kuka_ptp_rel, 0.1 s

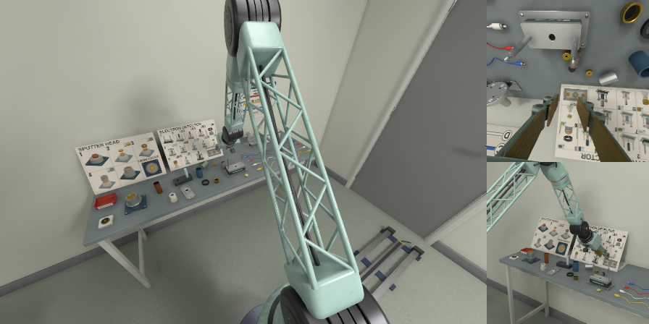R joints 12 44 110 -12 -20 7, 984 -183 159, 71 -8 -70, 11 99 0, 50. Torso joints 153. Base. Camera 55 167 776, 69 -39 -61, -49 -87 0

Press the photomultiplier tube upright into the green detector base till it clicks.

PTP_REL {A1 -0.07, A2 0.67, A3 0.08, A4 0.80, A5 -0.66, A6 -0.69}
GRIP(45.7)
